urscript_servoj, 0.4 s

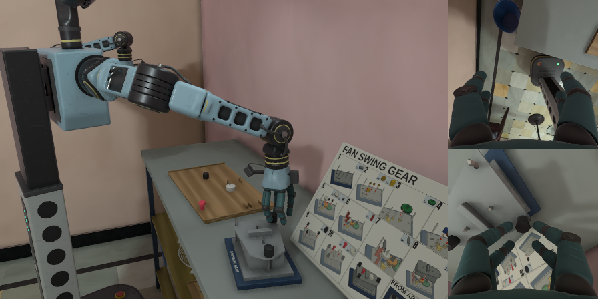R joints 31 94 -56 79 95 -63 -41, 359 -629 98, 4 -7 -100, 89 46 0, 30, tips 18 -23 131, 19 23 131, -19 22 131, -19 -23 131. L joints 114 89 -95 129 -78 104 -48, 342 334 298, 0 0 -100, 0 -100 0, 112, tips 19 66 131, 19 -66 131, -19 -66 131, -19 66 131. Torso joints 742. Base. Camera -240 -1246 555, 54 78 -31, 82 -57 -1
servoj([0.5491, 1.6432, -0.9800, 1.3842, 1.6541, -1.1049, -0.7214]) # right
rq_move(186) # right
set_thumb([0.018, -0.023, 0.131]) # right
set_index([0.019, 0.023, 0.131]) # right
set_middle([-0.019, 0.022, 0.131]) # right
set_ring([-0.019, -0.023, 0.131]) # right
servoj([1.9815, 1.5500, -1.6663, 2.2531, -1.3605, 1.8081, -0.8429]) # left
rq_move(0) # left
set_thumb([0.019, 0.066, 0.131]) # left
set_index([0.019, -0.066, 0.131]) # left
set_middle([-0.019, -0.066, 0.131]) # left
set_ring([-0.019, 0.066, 0.131]) # left
set_torso([0.742])
set_base([0.000, 0.000, 0.0000])

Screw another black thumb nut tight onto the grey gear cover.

servoj([0.5493, 1.6452, -0.9828, 1.3813, 1.7492, -1.0758, -1.8085]) # right
rq_move(187) # right
set_ring([-0.019, -0.022, 0.130]) # right
set_base([0.000, 0.000, 0.0003])
